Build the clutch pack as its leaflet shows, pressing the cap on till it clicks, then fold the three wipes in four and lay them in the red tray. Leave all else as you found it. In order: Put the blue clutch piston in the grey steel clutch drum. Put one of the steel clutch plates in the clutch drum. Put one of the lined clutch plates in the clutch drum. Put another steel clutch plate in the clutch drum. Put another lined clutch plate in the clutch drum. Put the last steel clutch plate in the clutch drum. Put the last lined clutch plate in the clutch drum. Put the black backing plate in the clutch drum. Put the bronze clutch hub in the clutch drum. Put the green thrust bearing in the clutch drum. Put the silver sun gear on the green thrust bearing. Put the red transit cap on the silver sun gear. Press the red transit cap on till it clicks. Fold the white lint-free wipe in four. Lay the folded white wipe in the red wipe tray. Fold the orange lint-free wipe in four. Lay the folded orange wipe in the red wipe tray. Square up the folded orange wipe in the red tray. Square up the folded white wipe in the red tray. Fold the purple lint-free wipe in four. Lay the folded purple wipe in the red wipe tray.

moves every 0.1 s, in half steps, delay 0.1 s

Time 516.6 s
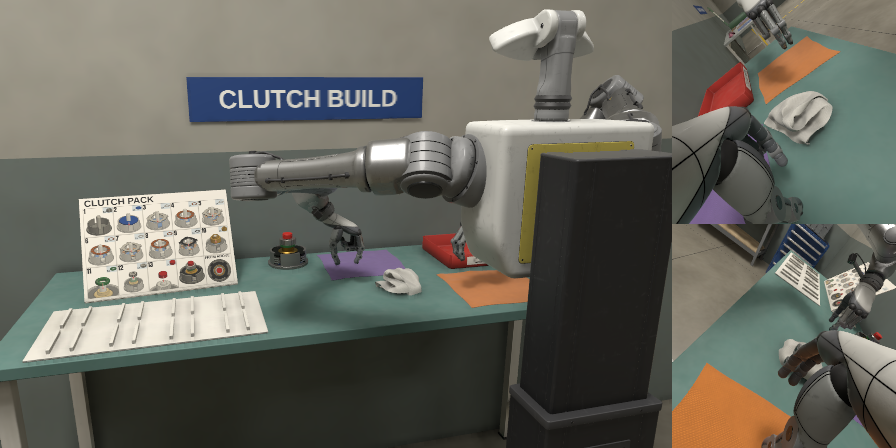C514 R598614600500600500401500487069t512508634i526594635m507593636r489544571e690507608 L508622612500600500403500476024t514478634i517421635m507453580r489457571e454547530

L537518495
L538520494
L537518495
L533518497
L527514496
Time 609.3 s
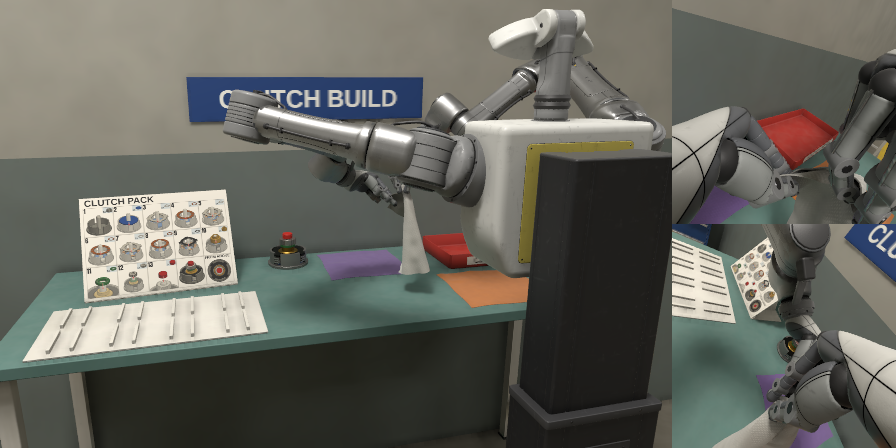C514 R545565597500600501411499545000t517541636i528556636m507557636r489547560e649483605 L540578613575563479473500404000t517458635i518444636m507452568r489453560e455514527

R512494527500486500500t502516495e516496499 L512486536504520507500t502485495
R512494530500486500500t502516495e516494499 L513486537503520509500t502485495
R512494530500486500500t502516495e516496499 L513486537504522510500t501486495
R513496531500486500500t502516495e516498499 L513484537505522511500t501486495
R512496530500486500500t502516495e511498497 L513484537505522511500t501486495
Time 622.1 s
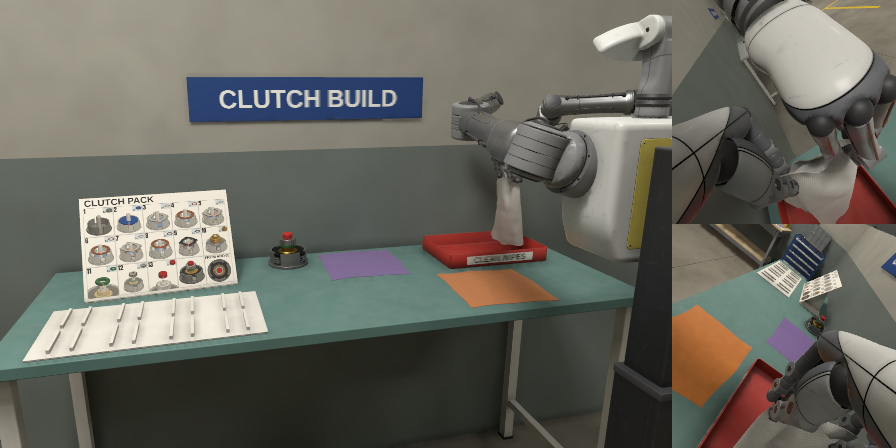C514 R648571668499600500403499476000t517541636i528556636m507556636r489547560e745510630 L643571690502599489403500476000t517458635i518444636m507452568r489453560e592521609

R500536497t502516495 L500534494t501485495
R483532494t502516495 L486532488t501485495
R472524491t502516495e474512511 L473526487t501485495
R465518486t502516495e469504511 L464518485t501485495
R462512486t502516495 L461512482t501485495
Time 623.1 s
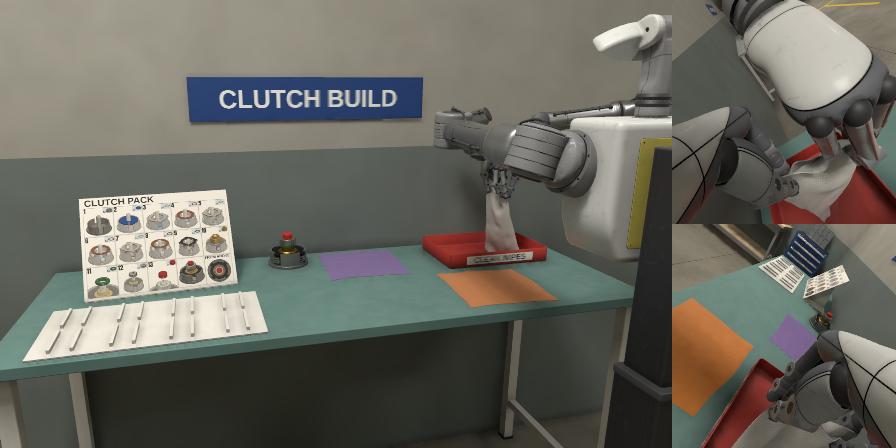C514 R637583666500600500403500476000t517541636i528556636m507556636r489547560e737515634 L632584688502599490403500476000t517458635i518444636m507452568r489453560e578527607

R459506486t502516495 L461506485t501485495
R459506486t502516495 L458506485t501485495
R461506488t502516495e462506506 L461504485t501485495
R463506488t502516495e463504505 L465504486t501485495
R468504489t502516495 L466504488t501485495
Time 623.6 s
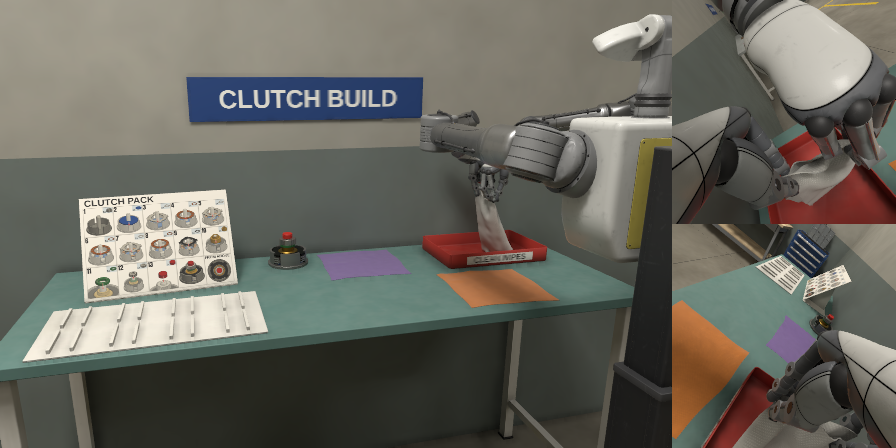C514 R627586663500600500403500476000t517541636i528556636m507556636r489547560e728516635 L621586685503599490403500476000t517458635i518444636m507452568r489453560e569529604

R473504489t502516495 L473504489t501485495
R480502491t502516495 L480502491t501485495
R487500493t502516495 L489500491t501485495
R493498496t502516495 L493500493t501485495
Rt502516495 Lt501485495
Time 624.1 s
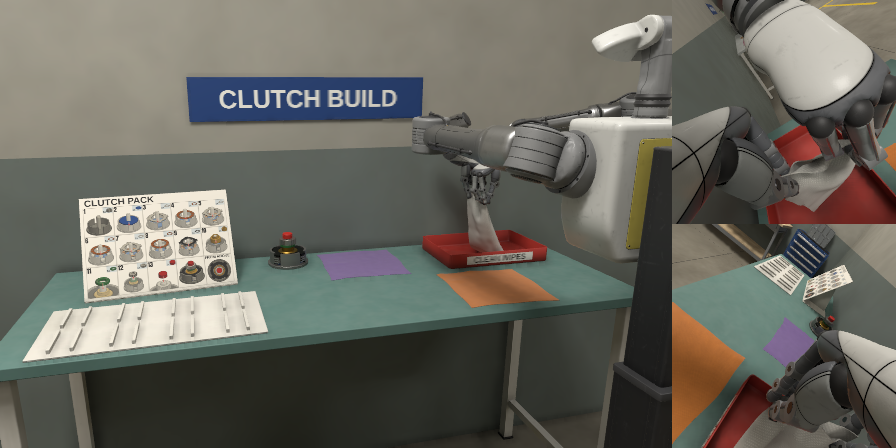C514 R620587661500600500403500476000t517541636i528556636m507556636r489547560e722516636 L615587683503599490403500476000t517458635i518444636m507452568r489453560e563530602

Rt502516495 Lt501485495
Rt502516495 Lt501485495
Rt502516495 Lt501485495
Rt502516495 Lt501485495
Rt502516495 Lt501485495
Rt502516495 Lt501485495
R499500496t502516495 L499498496t501485495
R496500496t502516495 L494498494t501485495e508500503
R489500494t502516495 L489498494t501485495e507500504
R482498493t502516495 L483498491t501485495e501498501
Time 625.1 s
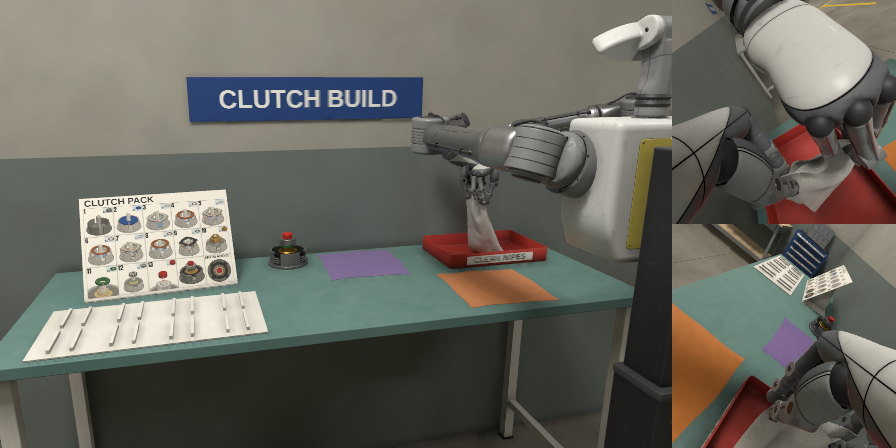C514 R619587661500600500403500476000t517541636i528556636m507556636r489547560e722517636 L614587683502599489403500476000t517458635i518444636m507452568r489453560e563529602

R478500491t502516495 L478500491t501485495e499502499
R473500489t502516495 L473500489t501485495e494506497
R471502489t502516495 L469500488t501485495
R468502489t502516495 L466500488t501485495
R468502489t502516495 L469502488t501485495
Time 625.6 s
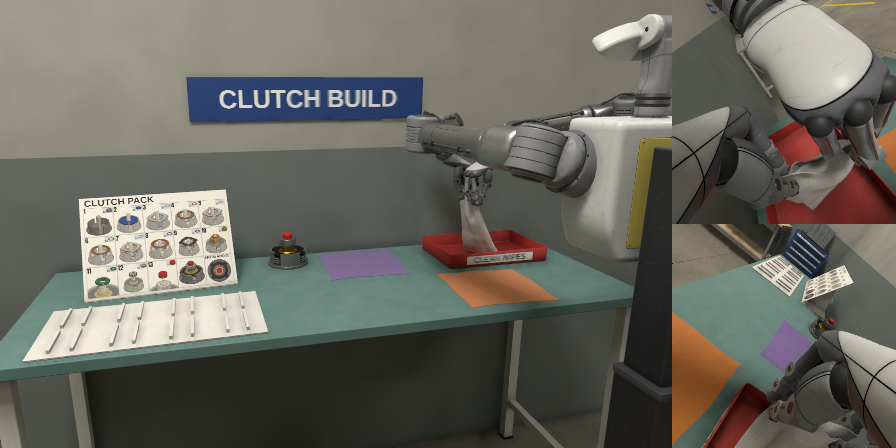C514 R612588660500600500403500476000t517541636i528556636m507556636r489547560e714517637 L606588681502599490403500476000t517458635i518444636m507452568r489453560e558529599

R469502488t502516495 L469504488t501485495
R471506489t502516495e463508499 L469506488t501485495
R471512489t502516495 L472510488t501485495
R473516489t502516495 L473516489t501485495
R478520491t502516495 L478522491t501485495
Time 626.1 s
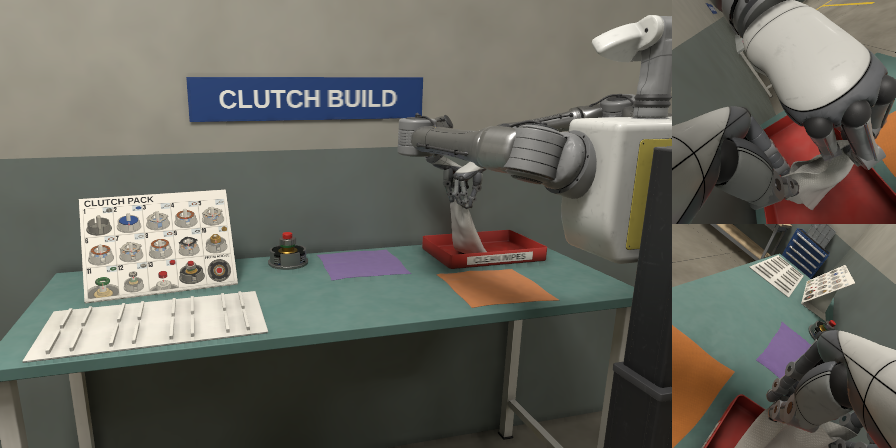C514 R603590657500600500403500476000t517541636i528556636m507556636r489547560e706519636 L598590679503599490403500476000t517458635i518444636m507452568r489453560e553531596

R482524493t502516495 L480526491t501485495
R483526491t502516495 L482526493t501485495
R485526493t502516495 L485526493t501485495
R486528494t502516495 L487526493t501485495e510516507
R492530494t502516495e480522500 L490528493t501485495e511514509
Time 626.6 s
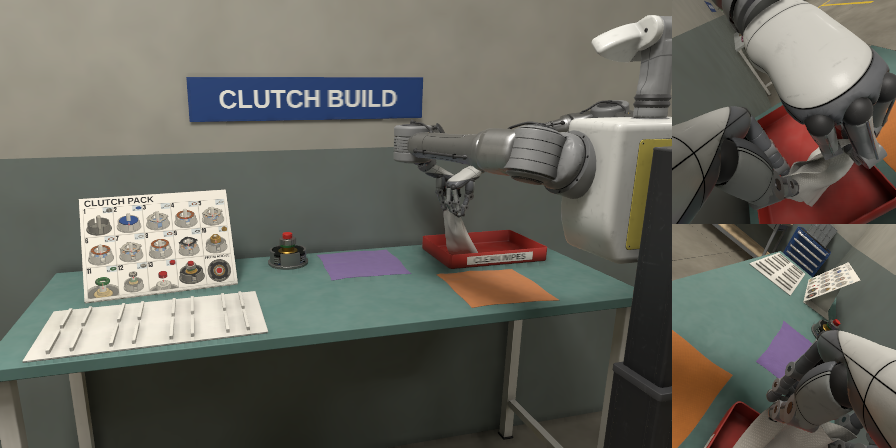C514 R598597656500600500403500476000t517541636i528556636m507556636r489547560e701524636 L593598678503599489403500476000t517458635i518444636m507452568r489453560e551535595

R496530496t502516495 L494530494t501485495
R500528497t502516495 L500528497t501485495
R502528496t502516495 L502528496t501485495
R503520497t502516495 L503518497t501485495
R503516497t502516495 L504514496t501485495
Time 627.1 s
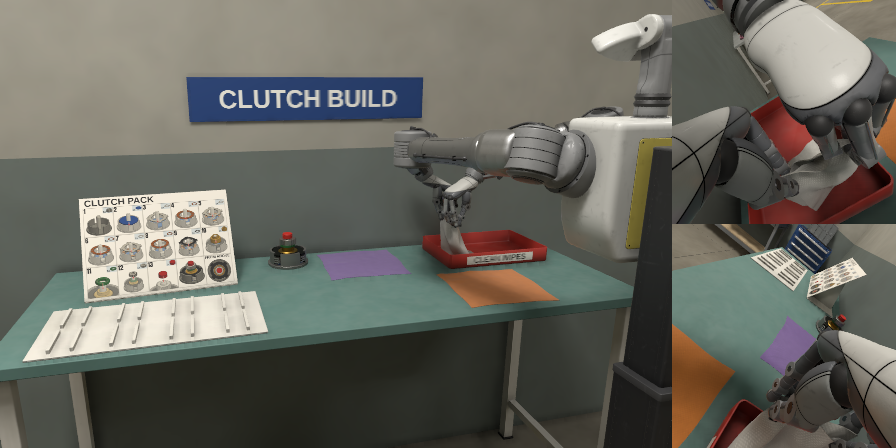C514 R596605656500600500403500476000t517541636i528556636m507556636r489547560e699527636 L591605677503599489403500476000t517458635i518444636m507452568r489453560e551539595

R503510497t502516495 L504508496t501485495
R503504497t502516495 L503504497t501485495
R503500497t502516495 Lt501485495
Rt502516495 Lt501485495
Rt502516495 Lt501485495
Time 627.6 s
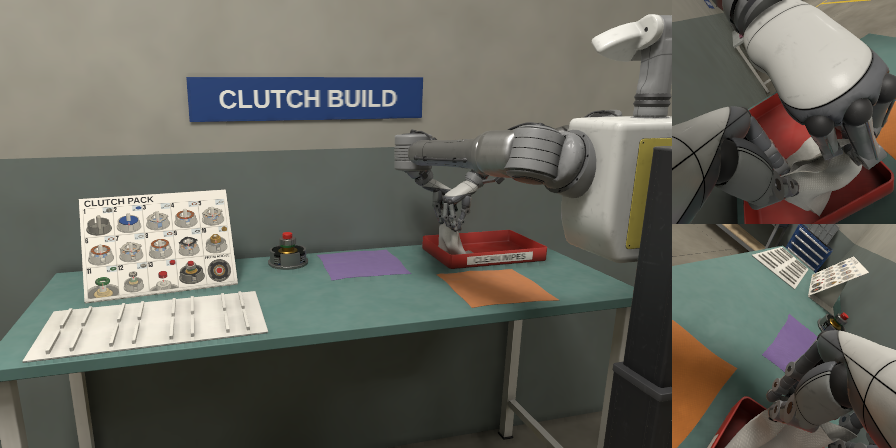C514 R596608656500600500403500476000t517541636i528556636m507556636r489547560e699529636 L591608678503599489403500476000t517458635i518444636m507452568r489453560e552540595

Rt502516495 Lt501485495
Rt502516495 L502498496t501485495
Rt502516495 Lt501485495
Rt502516495 Lt501485495
Rt502516495 L504498496t501485495
R504500499t502516495 L506498497t501485495
R508502500500500503500t502516495 L508500500500500503500t501485495
R514504500t502516495 L511504500t501485495
R520508503500500503500t502516495 L517506500501500504500t501485495
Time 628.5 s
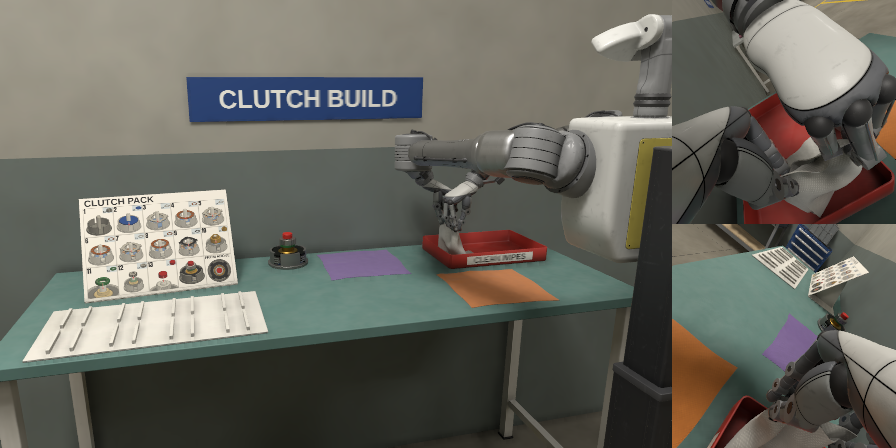C514 R597608656499600500403499476000t517541636i528556636m507556636r489547560e701530637 L592608678502599489403499476000t517458635i518444636m507452568r489453560e553541596

R521510505500500506500t502516495 L520510503501500504500t501485495
R524510508500500506500t502516495 L524510505503500506500t501485495
R527512508500500506500t502516495 L524512505503500506500t501485495
R528514506498500507500t502516495e524520502 L524512505503500506500t501485495
R528514506498500507500t502516495e521520502 L524514505501500507500t501485495
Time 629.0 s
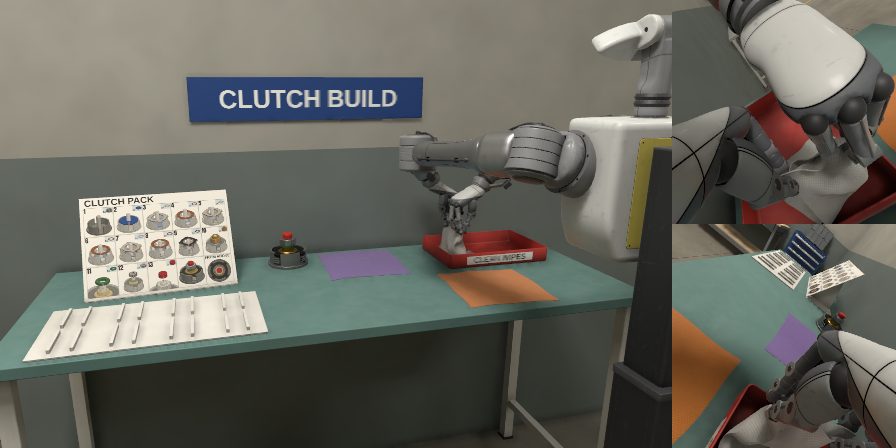C514 R602611658495600500403495476000t517541636i528556636m507557636r489547560e706533637 L596611679498600490403496476000t517458635i518444636m507452568r489453560e556542597

R528514506500500506500t502516495e524526502 L525514506t501485495e538502516
R527514508500500506500t502516495 L524514505503500506500t501485495e535504519
R527514508500500506500t502516495 L524512505503502506500t501485495
R527518505500500506500t502516495 L523516503503502506500t501485495
R525516506500500506500t502516495 L521516505503500506500t501486495
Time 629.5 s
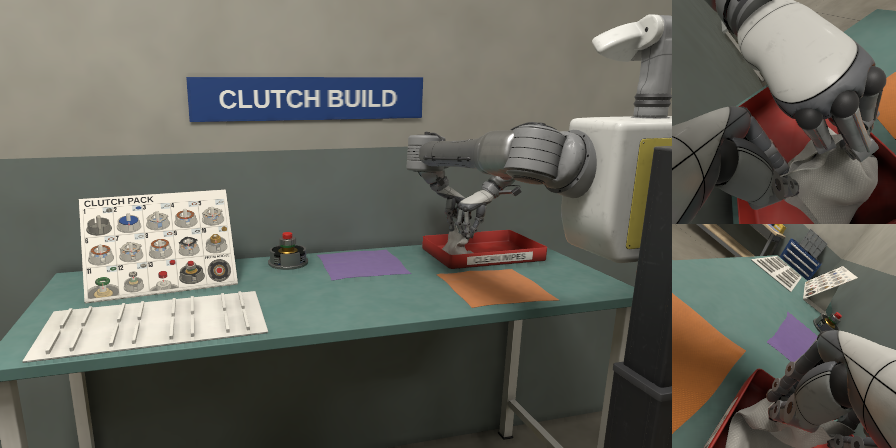C514 R609616661489599499404489476000t517541636i528556636m507557636r489547560e716539638 L602616682492599492403491477000t517458635i518444636m507452568r489453560e563543601

R522516506500500506500t502516495 L520518503501500507500t501486495
R522518506500502506500t502516495 L520518503t501485495
R522518506500500506500t502516495 L520516503501500504500t501485496
R524520505498500504500t502516495 L518518502503500506500t501485496
R521520505498500504500t502516495 L517518503503500506500t501486495
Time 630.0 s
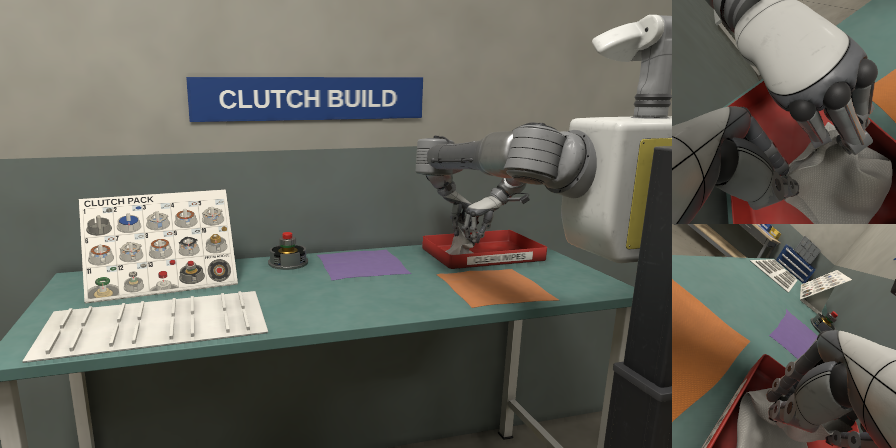C514 R615621663483599499404484476000t517541636i528556636m507557636r489547560e722546637 L608622684488599492404486477000t517458635i518444636m507452568r489453560e569545603

R518520505500500506500t502516495 L517520503503500506500t501486495
R520522506500500506500t502516495 L517522500t501486495
R520522506500500506500t502516495e510528493 L514522500501500504500t501486495
R520524503498500504500t502516495 L514520500501500504500t501486495
R517520503500500503500t502516495 L514518500501500504500t501486495
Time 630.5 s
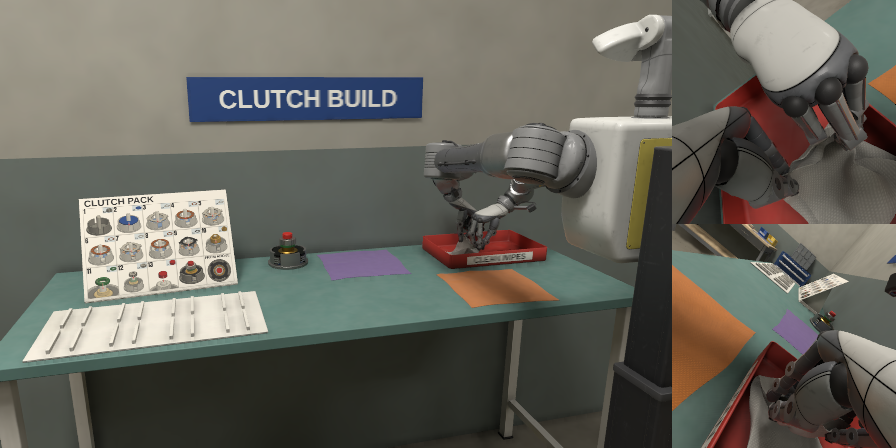C514 R620627665479598498405479476000t517541636i528556636m507557636r489547560e726551635 L611627686484598493404483477000t517458635i518444636m507452568r489453560e574548604

R516520502500500503500t502516495 L514518500501500504500t501486495
R513516502501500504500t502516495 L511514500501500504500t501486495
R510514502t502516495 L507512499503500503500t501486495
R507506502500500503500t502516495 L506506497t501486495
R504504499t502516495 L502502496501500501500t501486495
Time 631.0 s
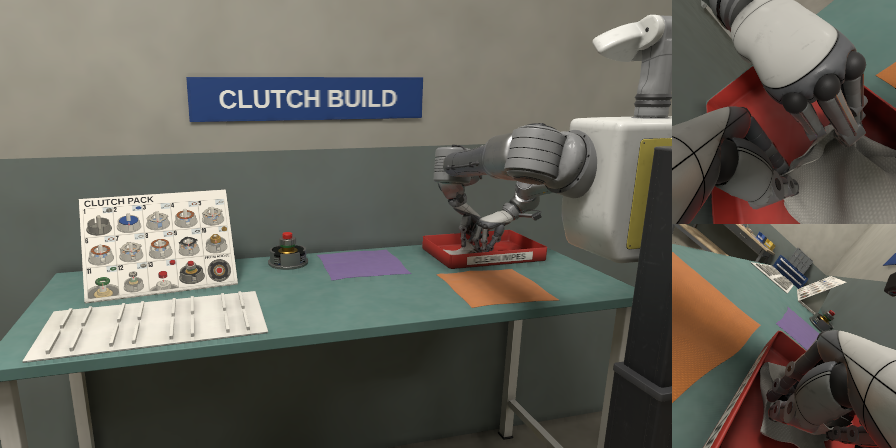C514 R624633667476597498406476476000t517541636i528556636m507557636r489547560e729558634 L614633687480598494405480477000t517458635i518444636m507452568r489453560e581552606

Rt502516495 L502500496t501486495
Rt502516495 Lt501486495
Rt502516495 Lt501486495
Rt502516495 Lt501486496
Rt502516495 Lt501486496
Rt502516495 Lt501486495
Rt502516495 L499496493t501486495
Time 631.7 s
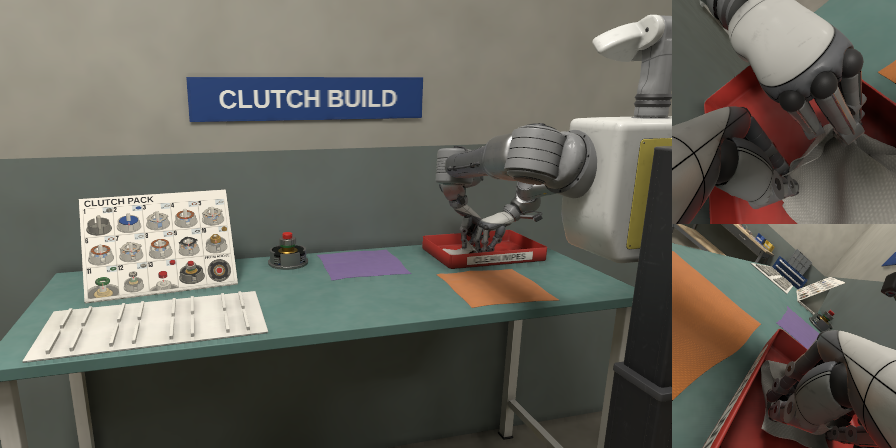C514 R624633667475597498406475476000t517541636i528556636m507557636r489547560e729558633 L615633688480598495405479477000t517458635i518444636m507452568r489453560e582552606

R497498497t502516495 L497494491t501486495
Rt502516495 Lt501486495
Rt502516495 Lt501486495
Rt502516495 Lt501486495
Rt502516495 Lt501486495
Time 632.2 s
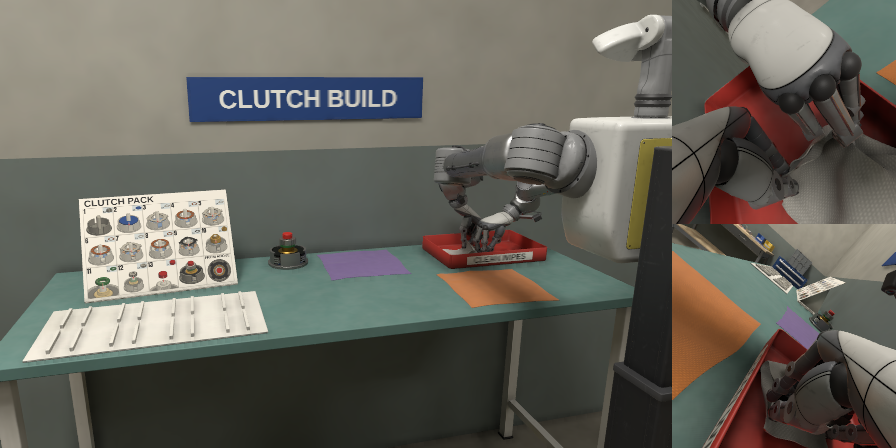C514 R624633667475597498406475476000t517541636i528556636m507557636r489547560e729558633 L614633687480598495405479477000t517458635i518444636m507452568r489453560e581552606

Rt502515495i497492497m499494497 Lt501487496i502512496
Rt500506497i498500499m500502498r500498503 L503496494t500495498i501503499m500501503r500502503
R503496497t499493499i499513501m500513500r500497507 L504496496t498509499i499489500m500502508r500503507
R506496497t498485499i499513499m500518500r500499508 L504496496t498515499i498478501m500500509r500501508
R504496499t497483500i500519500m500517500r500498507 L504494496t498516499i498476500m500500507r500501506
R504496499t498490500i499511499m500509500r500499505 L504494496t498510500i499488499m500500505r500501505
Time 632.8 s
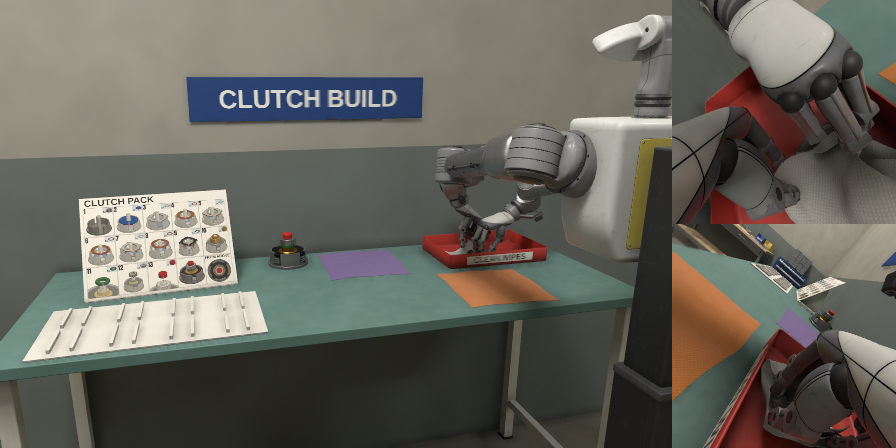C514 R625633667475597498406475476021t515532634i526567636m507571636r489545568e729558633 L615633687480598494405479477011t515469634i517430637m507453577r489455568e582552606

R504494499i499506500m500502500 L503494494t500503500i500499499m500500502
R504494499 L504494493m500500502
R504496499 L504494496
L504496496
R506498497 L506498494
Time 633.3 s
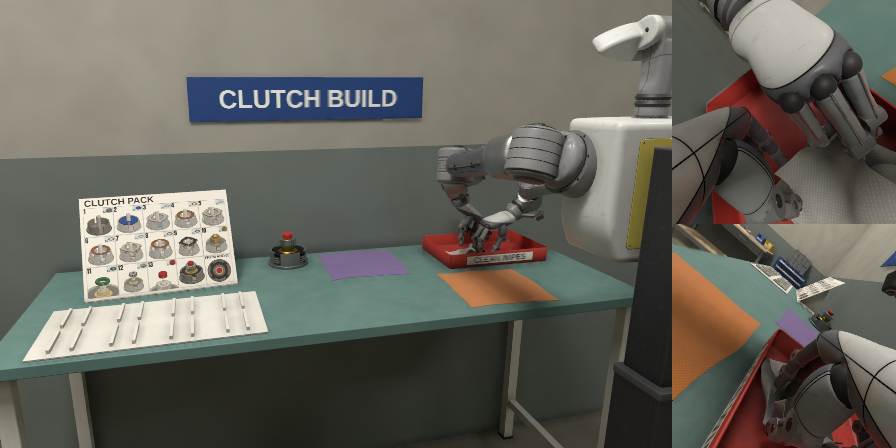C514 R626632667475597498406475476034t514525634i525576636m507575635r489543571e730558633 L616632688480598495405479477020t514474634i516424636m507453580r489457571e583552606

R507498499 L506498494
R507498499 L506496494
R507498499 L507496496
R507496499 L507496496
R510496499 L510496496
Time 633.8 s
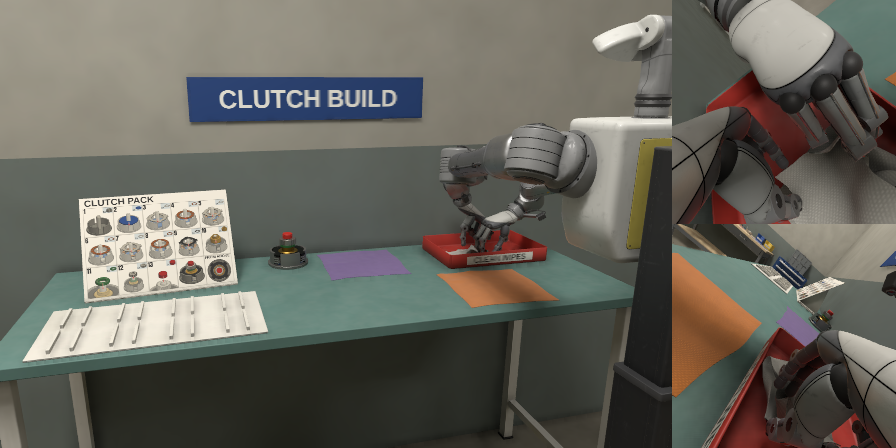C514 R628632668475597498406475476034t514525634i525576636m507575635r489543571e732558633 L618632688480598495405479477020t514474634i516424636m507453581r489457571e585552606

R513496499 L513494496
R514492500 L516490496
R516488502 L514486497e532490505
R514482500 L510480496e524490508
R514474500e506484503 L507472496e513488505
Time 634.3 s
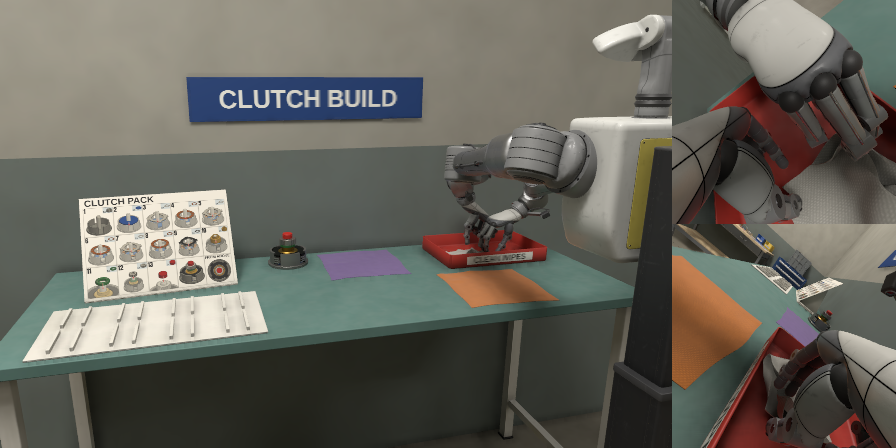C514 R632630669475597498406475476034t514525634i525576636m507575635r489543571e736557633 L622630689480598495405479477019t514474634i516424636m507453581r489457571e589550607

R511464500 L504464493
R511456500 L499454493
R510450499 L492446491
R511444500 L485442490
R508440500e508466503 L482440490
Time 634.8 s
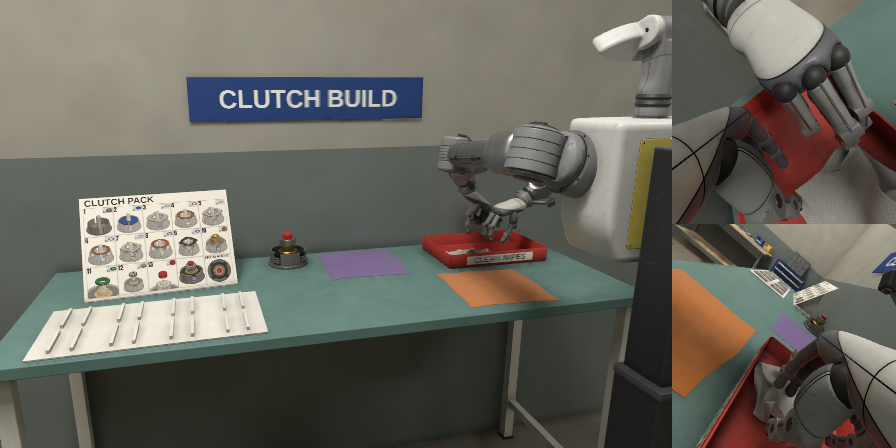C514 R635620669475597498406475476034t514525634i525576636m507575635r489543571e739551633 L622620689480598495405479477019t514474634i516424636m507453581r489457571e584544607

R504442499 L483442491
R501452499 L485452493
R501464499 L487464493
R500480497 L493480493
hold
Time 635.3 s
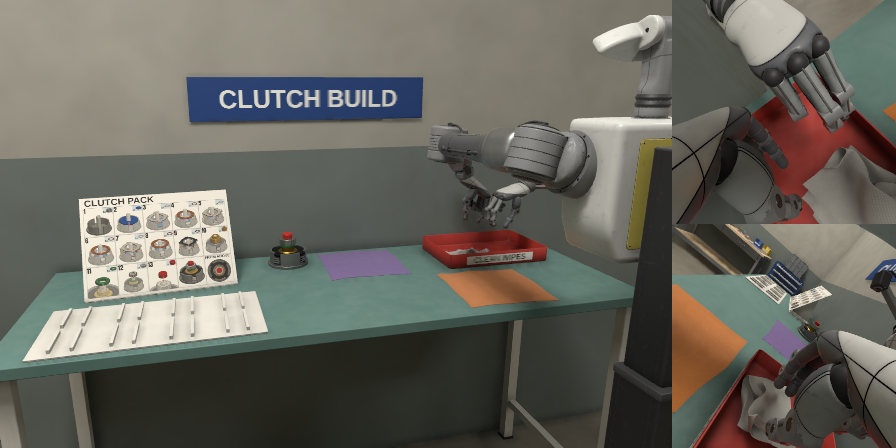C514 R636608670475597498406475476034t514525634i525576636m507575635r489543571e743542633 L618608688480598495405479477019t514474634i516424636m507453581r489457571e576536606

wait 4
L499498496
hold
hold
R499500499501500499500 L494498494
R494504500502500496500 L489496491501496499500
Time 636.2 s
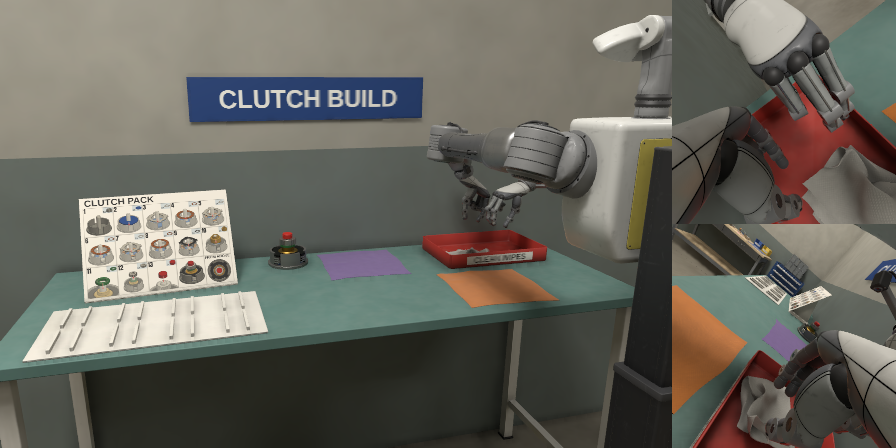C514 R636608670475597498406476476034t514525634i525576636m507575635r489543571e742542633 L618608688480598495405479477019t514474634i516424636m507453581r489457571e576536606

R490512504502500493500 L476492487503492494500e473492492
R486518505500502489500 L464490485503490492500e458492485
R483524505502502487500 L449486482504486490500
R481528507500500486500 L441488476504482490500
R480522511502500484500 L436478473506480489500
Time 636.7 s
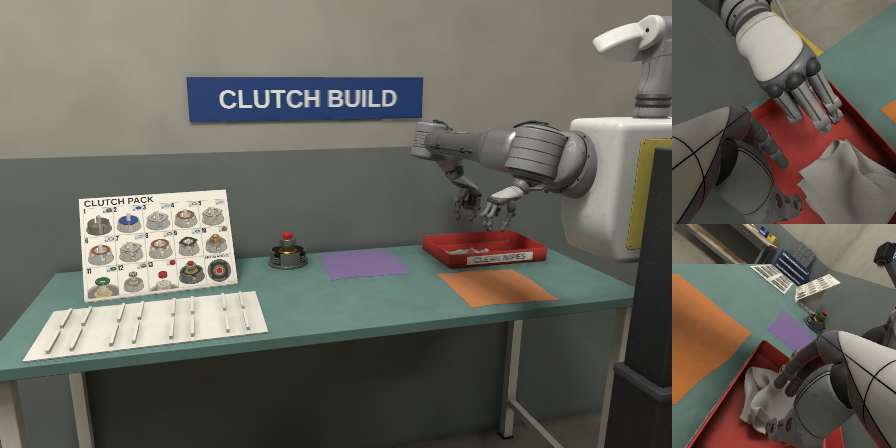C514 R634613672483599498404483477034t514525634i525576636m507575635r489543571e737543635 L610606685486599496407485467019t514474634i516424636m507453581r489457571e565534602

R481528507502500484500 L434484469506478486500
R481528507503500486500 L440486466505476487500e429494455
R484528507503500486500 L447490462504476490500e437486458
R489530503503500489500 L458494459504474493500
R494532497502500490500e465512501 L467498457503474494500
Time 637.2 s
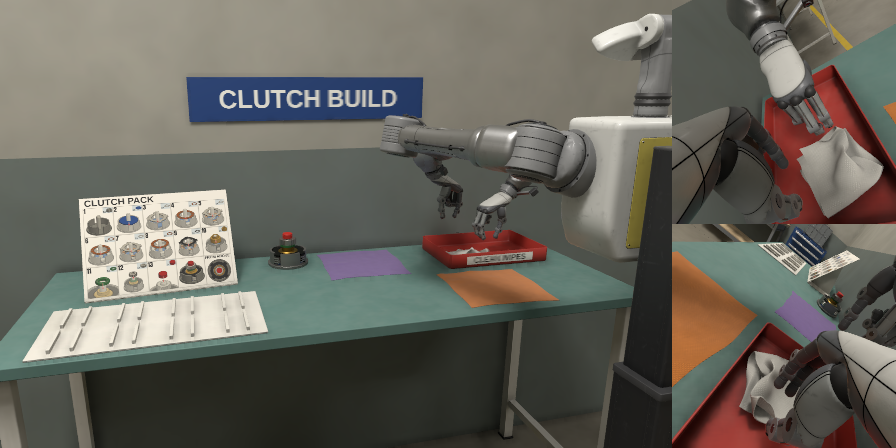C514 R629621675497600499403497476034t514525634i525576636m507575635r489543571e724543637 L594603677496600499415496448019t514474634i516424636m507453581r489457571e543530589

R499530490e477512499 L477498456502474496500
R503530486 L483502453500474497500
R507530482 L490504452500472497500
R509530480 L494506450501472499500
R509526483 L497506450500474500500
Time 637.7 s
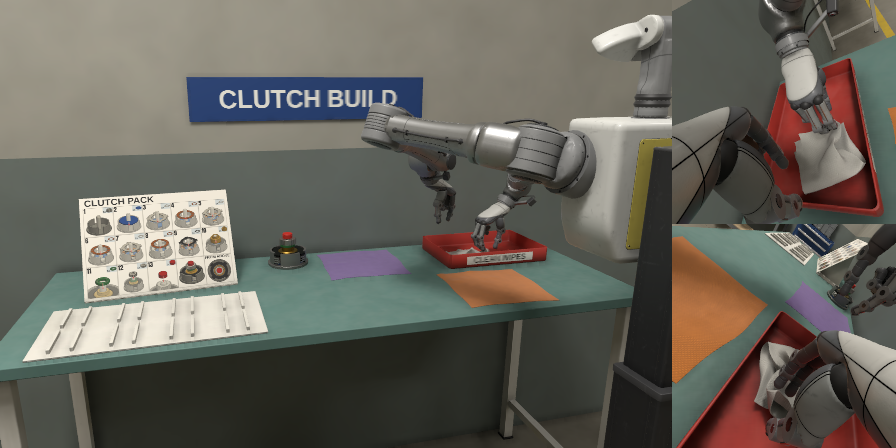C514 R630631672500600500403500476034t514525634i525576636m507575635r489543571e722547636 L588604665499600500432500426019t514474634i516424636m507453581r489457571e529521575

R506522483 L500508448499474499500
R505516487 L500510448499474499500e475518471
R503508492 L498508449500474500500e474520467
R502502496 L500508450500472500500
L501510449500472500500
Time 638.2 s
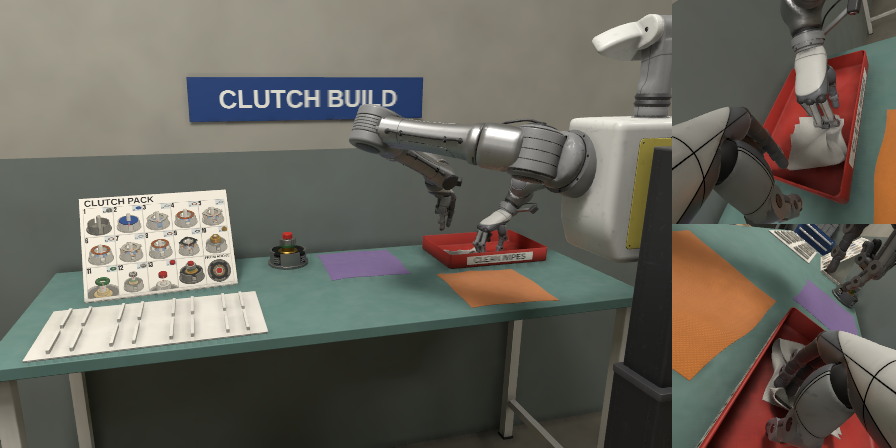C514 R630635669500600500403500476034t514525634i525576636m507575635r489543571e723549636 L587607651499600500453499412019t514474634i516424636m507453581r489457571e521525565

R503492500 L500508450500474500500
R503486497 L500508450500474500500
R503472497e497482503 L500508450500474500500
R504462496 L500508450500474500500
R506454494500502500500 L498508449500474500500
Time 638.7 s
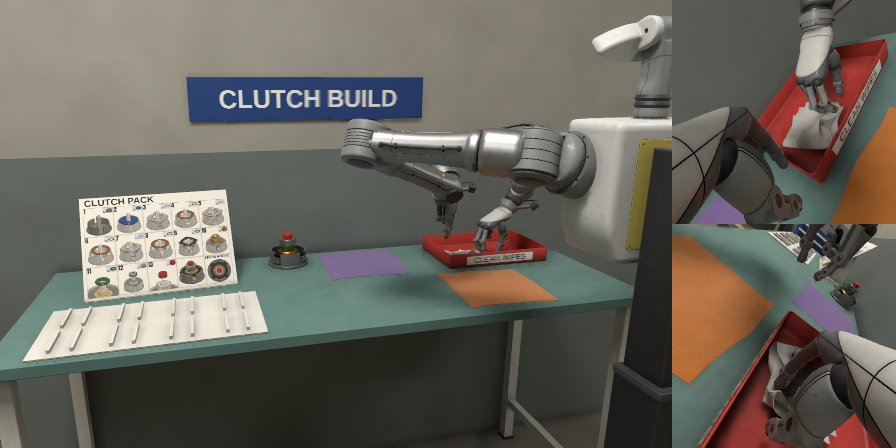C514 R631630669500600500403500476034t514525634i525576636m507575635r489543571e724545637 L587609639500600500476500403019t514474634i516424636m507453581r489457571e516533557

R506450492500506500500 L500508450500474500500
R506448486500512500500 L500508453500474500500
R506450480500516500500 L500506459500476500500
R509456478500518500500e517448500 L499506465499482501500
R509464478500516500500 L501506472499486501500
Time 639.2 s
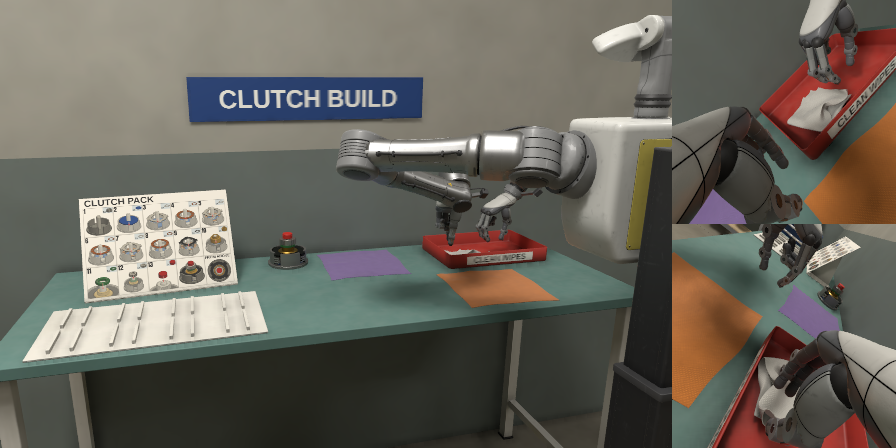C514 R632618666500600500401500488034t514525634i525576636m507575635r489543571e730533637 L586611627500600501498501400019t514474634i516424636m507453581r489457571e514538552

R507474485500512500500 L502502482499490501500
R506484489500508500500 L502502487
L503500494500498500500
hold
hold
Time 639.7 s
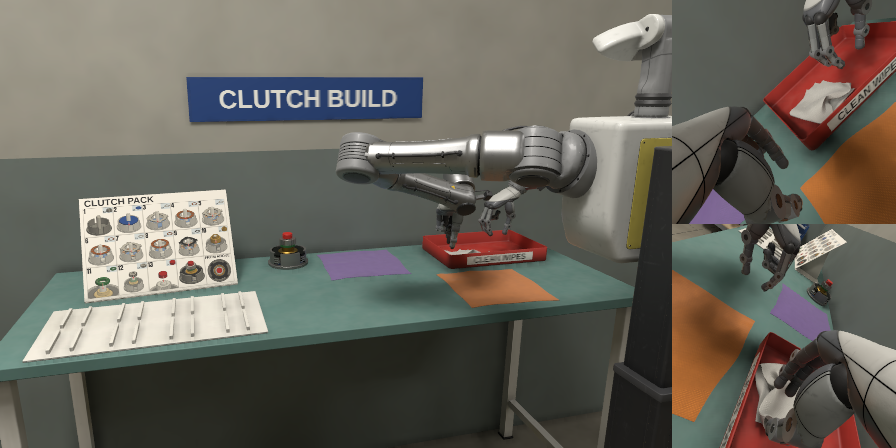C514 R633614664500600500400500494034t514525634i525576636m507575635r489543571e732527636 L586612625500600500503500400019t514474634i516424636m507453581r489457571e514539551

hold
hold
hold
R504498499 L503498500
hold
L503498500
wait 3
Lt499504501i500495501m499500504
Lt497514502i500485502m499496522
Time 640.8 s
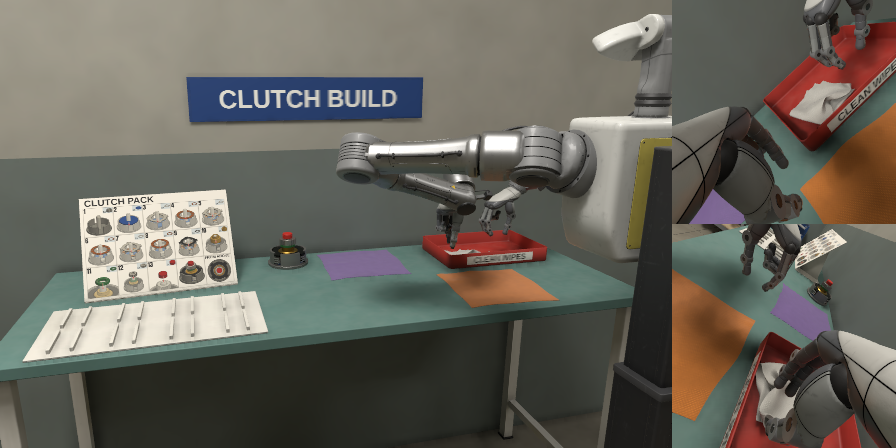C514 R633614664500600500400500494034t514525634i525576636m507575635r489543571e732527636 L586612625500600500503500400020t514474634i516424636m507453581r489457571e514539552

Lt496526501i503473501m498472545
Lt495530498i507471498m498446547
Lt497522497i508480497m500441529
Li506490498m502464508
Lm502483501
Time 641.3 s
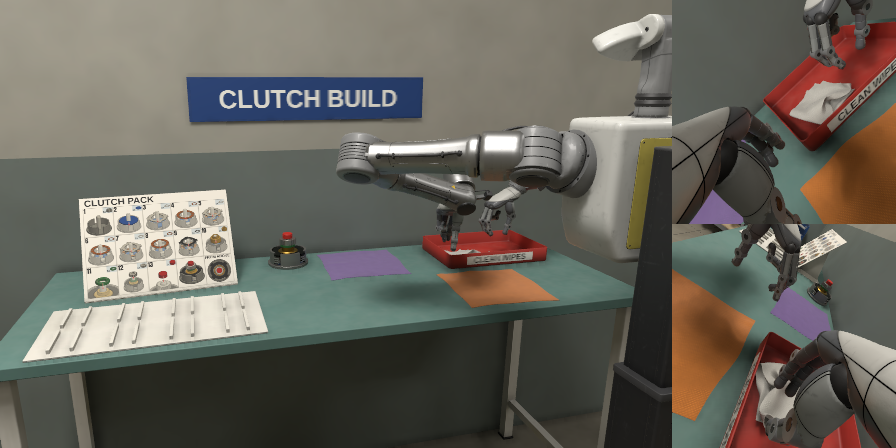C514 R633614664500600500400500494034t514525634i525576636m507575635r489543571e732527636 L586612625500600500503500400099t509508634i524390635m505397635r489457571e514539552

hold
R502498496m500501500 Lt500497501i500503501m501504501
R503498494500502500500t499496500i500503500m500504500 L503498497t501493501i500507501m500510500
R503500492500506500500t499494500i500506500m500507500 L503500494t502490501i500509501m500511500
R505500487500510500500t499494500 L503504492500498500500t502490500i500510500m500510500
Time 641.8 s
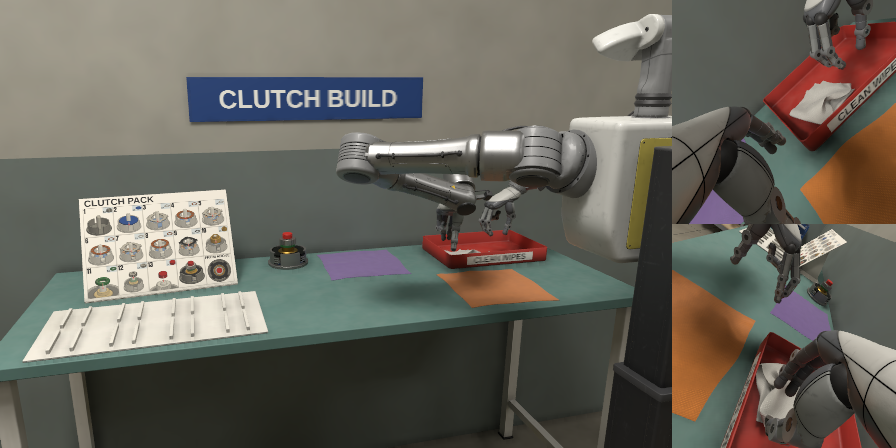C514 R633614663500600500400500495038t514524634i525578636m507578635r489543571e732526636 L586612625500600500503500400094t510505634i525393636m507396636r489457571e514540552

R505500482500516500500 L503506489t501491499i500509499m500510499
R506502475500522500500e500474497 L506508486500498500500t501492500i500509500m500511500e504502507
R509504466500526500500 L506510483500496500500t501491500i500509500m500511500e504504507
R509504461500528500500 L507512482500496500500t502490500i500510500m500510500e501514501
R511506459500532500500 L508514479500496500500t502490500i500510500m500505500
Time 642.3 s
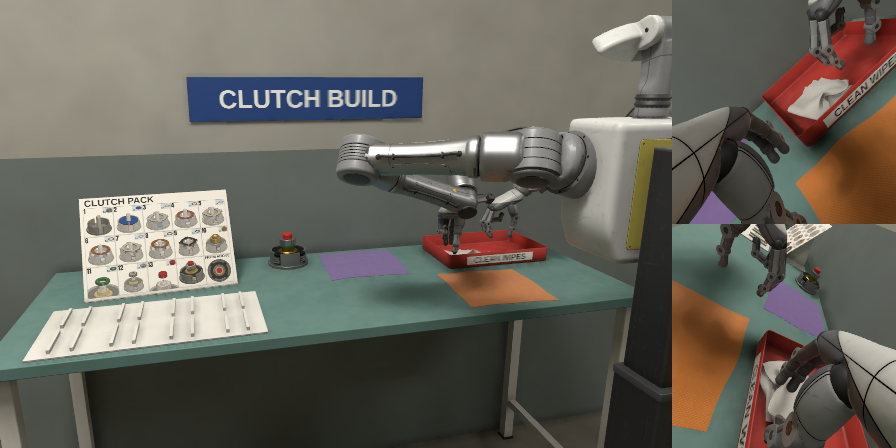C514 R634615657501600500401501513047t513519634i525582636m507583636r489543571e736524635 L587614622500600500506500400063t512490634i525408636m507413635r489457571e514541551

R509504461500534503500 L508514479500496500500t500497500i500501500m500503500
R509504461500534503500 L508516479500496500500t501483498i500507499m500510498r500500498
R508506462501534501500 L506516480500496500500t500499500i500503500m500501500r500499500
R507508461500534500500 L506516480500496500500t500499500i500502500m501500500r500500501
R507508461500534500500e506546494 L506514480500494500500t499505501i501500500m500495501r500500501
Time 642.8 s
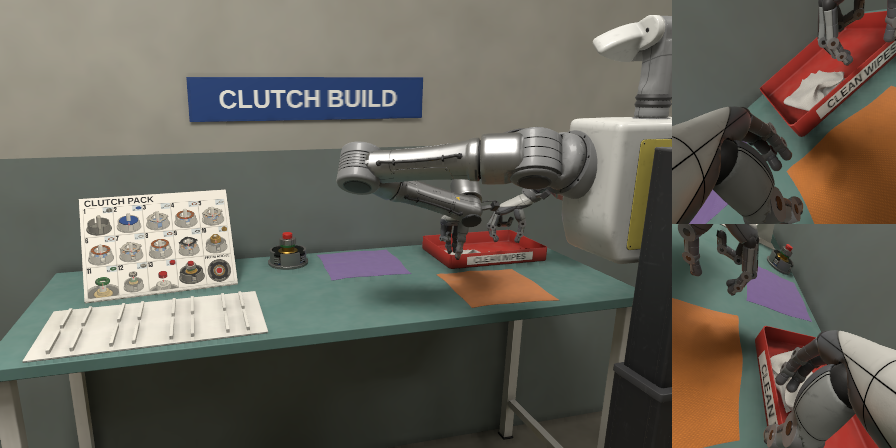C514 R636616648500600500408500540047t513519634i525582636m507583636r489543571e744538633 L588618617500600500509500400040t514476633i525418635m507422634r489457570e514546550

R508508459500534500500e499540496 L506514478
R509510458500534500500 L506514478501496501500t500501500
R509510458501534499500 L508516479500496503500
R508512459501534499500 L506516480499496501500
R508514459500532500500 L506514480500496500500
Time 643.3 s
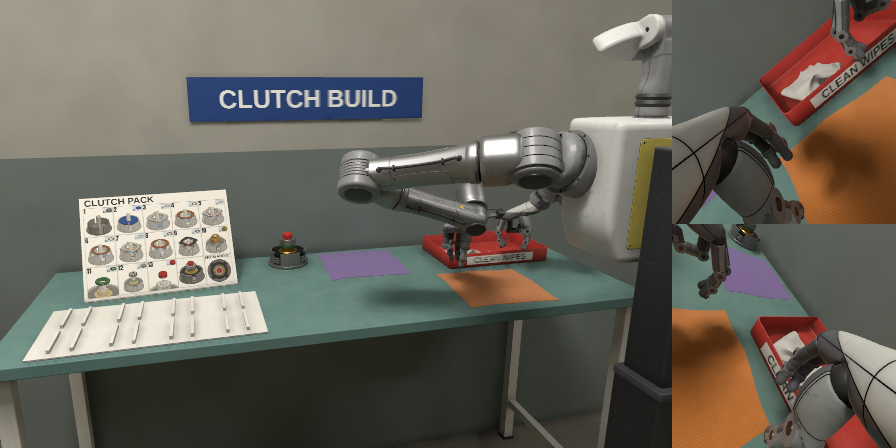C514 R638619637500600500428500569047t513519634i525582636m507583636r489543571e743553631 L590623611500600500513500401047t513481634i526418635m507417635r489457571e514552550

R508518456500532500500 L506516480500496500500
R510518455500534497500e468542498 L506516480500496500500
R508520454500534497500e462542498 L506516480500496500500
R507522455501532499500e463548494 L505518482500496500500
R508524454501532499500e463552491 L505520485500496500500
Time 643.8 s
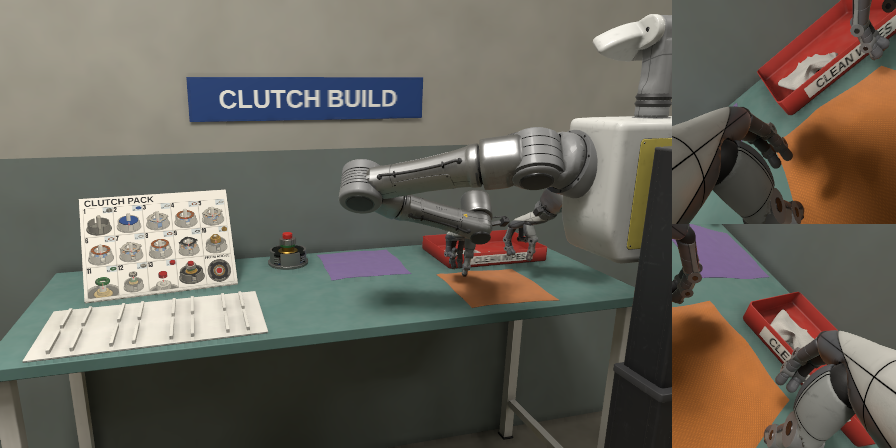C514 R640623627499600500450500587047t513519634i525582636m507583636r489543571e738562630 L591627607500600500517500401047t513481634i526418635m507417635r489457571e515556548

R510524455499532499500e461552488 L505522487
R508524456499532499500e461552485 L503522492
R507528461500528497500 L502520496
R505530473500518497500 L501514499
R503530486500508497500 L503512500
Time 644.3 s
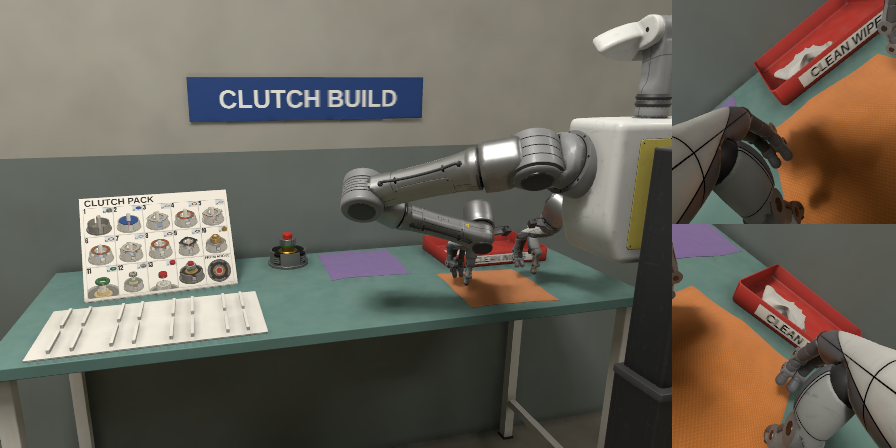C514 R642630615499600500479500598047t513519634i525582636m507583636r489543571e728579626 L591633605500600500519500402047t513481634i526418635m507417635r489457571e516561547

R503524494 L503508500
R503516497
R503506497500500500500 L503500497
hold
hold
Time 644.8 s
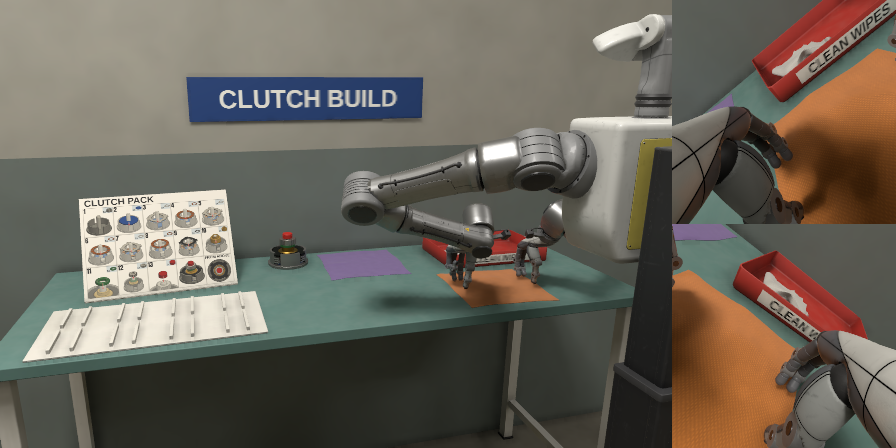C514 R642635614500600500481500598047t513519634i525582636m507583636r489543571e727581624 L591635605500600500519500402047t513481634i526418635m507417635r489457571e516562547

hold
R503506500 L503504500e503496509
R503512500 L503510500
R501514499 L501512499
R501510499 L500512497
R501506499 L500508497
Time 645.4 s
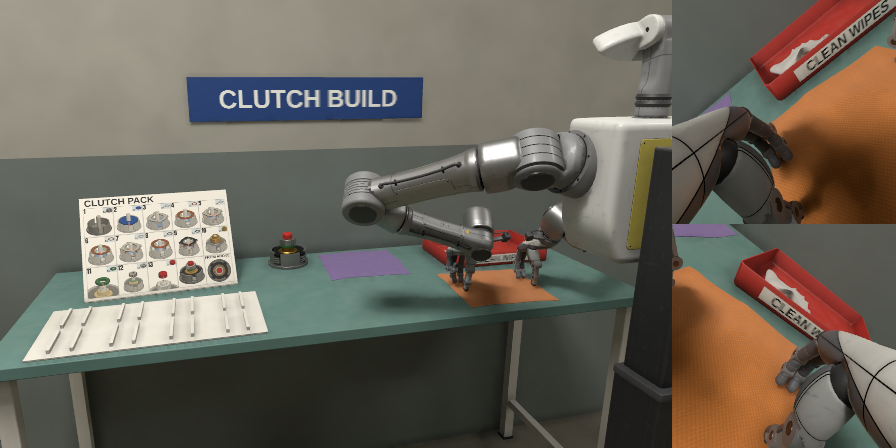C514 R642638614500600500481500598047t513519634i525582636m507583636r489543571e728582624 L591637605500600500519500402047t513481634i526418635m507417635r489457571e516563547

R503504497 L503504497
hold
Li499500500
hold
Ri500500499
Rt501504500i500497500m500498500 Lt500498500i500501500m500501500
Rt501507500i500494500m500495500 Lt501495500i500505500m500505500
